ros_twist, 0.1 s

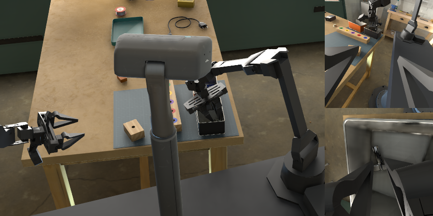R 377 -290 29, -15 -29 -94, -16 95 -27, 18. L 270 174 207, 16 -94 -29, -99 -16 -4, 66. Camera -980 136 1262, 76 -14 -64, -24 -97 -8

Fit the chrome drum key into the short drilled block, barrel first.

right_twist: {linear: {x: -0.007, y: -0.007, z: -0.041}, angular: {x: 0.00, y: 0.00, z: 0.00}}
right_gripper: {position: 0.018}
left_twist: {linear: {x: 0.000, y: 0.000, z: 0.000}, angular: {x: 0.00, y: 0.00, z: 0.00}}
left_gripper: {position: 0.066}
